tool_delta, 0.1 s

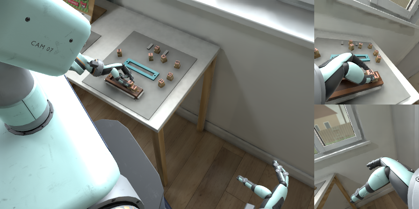R 216 669 223, -28 43 86, 94 -6 33, 81, tips 13 -10 103, 18 89 104, 3 90 105. L -153 786 620, 64 54 -55, -55 -17 -82, 5, tips 13 -27 105, 13 -51 106, 6 -38 53. Base. Camera 832, -5 84 55, 100 6 0

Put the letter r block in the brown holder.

L498499503506500507495t501492498i501508498m500501500 B500500500
